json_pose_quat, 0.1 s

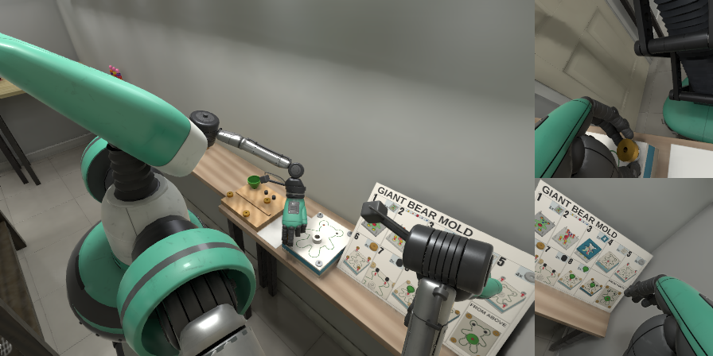R 338 -400 369, 0 0 -100, 100 0 0, 96, tips 15 -12 123, 21 106 124, 4 106 125, -13 107 122, -28 104 102. L 393 50 68, 1 1 -100, 65 76 1, 26, tips 15 -26 124, 24 -68 125, 6 -67 125, -10 -43 56, -22 -42 51. Base. Camera -12 -479 810, 42 68 -60, 83 -55 -3
{"right": {"position": [0.338, -0.400, 0.369], "rotation": [0.000, -0.707, -0.708, 0.000], "gripper": 0.096, "thumb": [0.015, -0.012, 0.123], "index": [0.021, 0.106, 0.124], "middle": [0.004, 0.106, 0.125], "ring": [-0.013, 0.107, 0.122], "little": [-0.028, 0.104, 0.102]}, "left": {"position": [0.393, 0.050, 0.068], "rotation": [0.002, 0.349, 0.937, 0.006], "gripper": 0.026, "thumb": [0.015, -0.026, 0.124], "index": [0.024, -0.068, 0.125], "middle": [0.006, -0.067, 0.125], "ring": [-0.010, -0.043, 0.056], "little": [-0.022, -0.042, 0.051]}, "base": [0.000, 0.000, 0.000]}

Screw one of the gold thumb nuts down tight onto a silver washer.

{"left": {"position": [0.393, 0.049, 0.068], "rotation": [0.003, 0.104, 0.995, 0.003], "little": [-0.021, -0.042, 0.050]}}
